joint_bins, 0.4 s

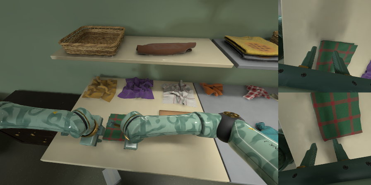R joints 64 8 -91 111 79 -107 43, 333 70 898, 21 18 -96, 98 1 22, 42. L joints 74 57 -103 137 74 -93 25, 332 211 897, 23 0 -97, 97 1 23, 42. Torso joints 368. Base. Head 6 46. Camera 136 8 1406, 69 7 -72, 10 -100 0

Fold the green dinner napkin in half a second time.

138 153 140 140 152 131 113 98 144 115 136 112 171 124 117 98 128 128 128 128 128 128
